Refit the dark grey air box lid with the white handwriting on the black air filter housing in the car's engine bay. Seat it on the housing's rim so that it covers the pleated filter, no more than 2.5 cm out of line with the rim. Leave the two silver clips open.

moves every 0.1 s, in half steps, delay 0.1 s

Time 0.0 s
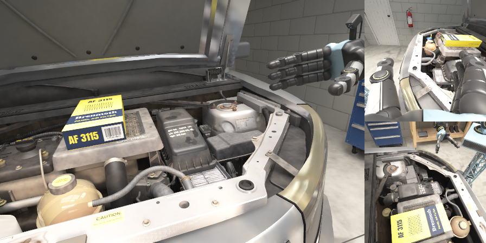C522 R570529369406522474473501596152t500408676i530590678m500590678r470590678e649402362

hold
R495500507499504498500t500503500i500497500m500497500r500497500
R483502519496510493500t500505500i500495500m500495500r500495500
R465502536493520488500
R448500550490530483500t500504500i500496500m500496500r500496500
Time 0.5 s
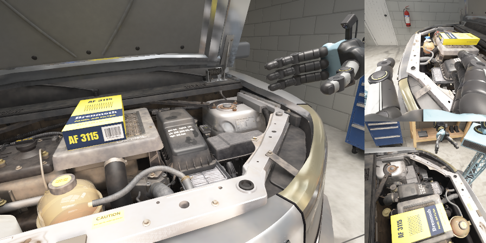C522 R568529371406524477478504597151t500411676i530586679m500586679r470586679e648401361

R433500561490536478500t500503500i500496500m500496500r500496500
R425498566489540476500t500503500i500496500m500496500r500496500
R420498566488542475500t500503499
R418496562488544475500t500502500e431460447
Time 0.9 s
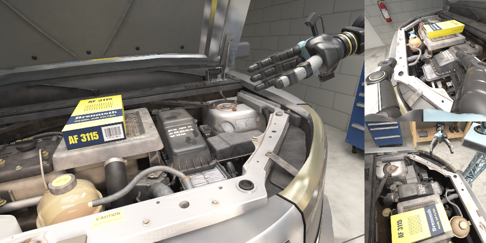C522 R554530385407537498503514599143t500415676i530581679m500581679r470581679e640395355

R414496560488544475500t500508502i500496501m500496501r500496501
R412498559488544475500t500501500i500500499m500500499r500500499
R412500559490544474500t500504501i500498500m500498500r500498500
R411500558490544474500t500497498i500502499m500502499r500502499
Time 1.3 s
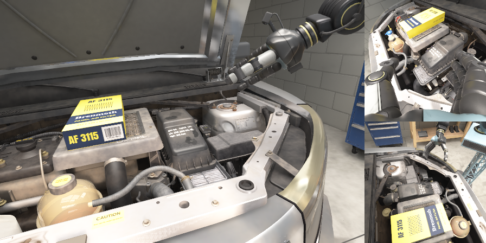C522 R537530398418553519534520592136t500420677i530579679m500579679r470579679e627389347

R416500550489540476500t500498499
R427502541490534478500
R438504537491530480500e439502482
R444506534495528482500e435506482
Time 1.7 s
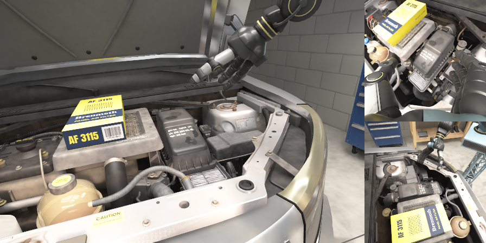C522 R521531408434567533559520578139t500418676i530580678m500580678r470580678e614388342

R449508531494526485500e427508481
R451510528494522485500e420510476
R454510528495522487500e416512474
R454514528495522487500
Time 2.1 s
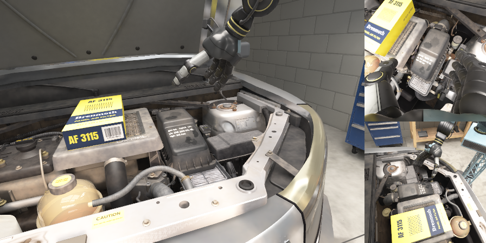C522 R511534415447575539573517566139t500418676i530580678m500580678r470580678e601390339

R457518529494522485500
R457522529494522485500
R458524531494522485500
R453536536493526483500e405546490
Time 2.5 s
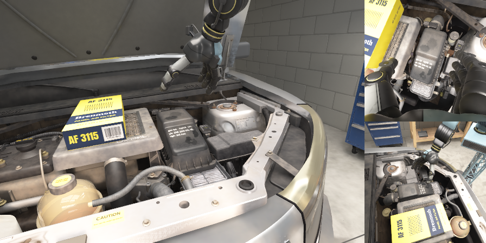C522 R503538421461582542584513554139t500418676i530580678m500580678r470580678e586394337

R453548543493532479500e403562507
R460556539494532481500e419566519
R475550533496526484500e440560525
R490536522496518489500e463544521
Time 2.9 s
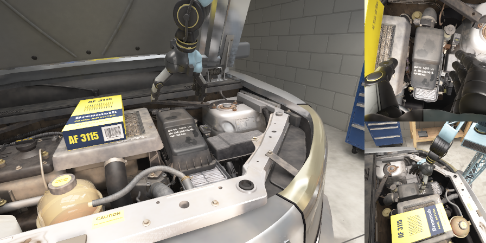C522 R495548429480588543594504535139t500418676i530580678m500580678r470580678e569405339

R494522515498512492500e479528516
R497512506
hold
R502500499
